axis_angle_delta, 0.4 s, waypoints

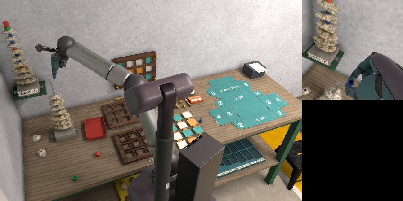R 697 156 411, 10 29 -95, 94 -34 0, 2, tips 16 35 124, 16 59 126, 7 45 62, -10 43 56, -22 41 51. Base. Camera -425 540 1152, 57 -52 -64, -67 -74 1

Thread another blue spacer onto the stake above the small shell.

position: 1.0 2.4 0.2; rotation: 0.52 -0.85 -0.01 0.2; gripper: 0.0; thumb: 0.2 1.4 -0.4; index: 0.2 -1.4 -0.5; middle: 0.0 0.0 0.1; ring: 0.0 0.0 0.0; little: 0.0 0.0 0.0
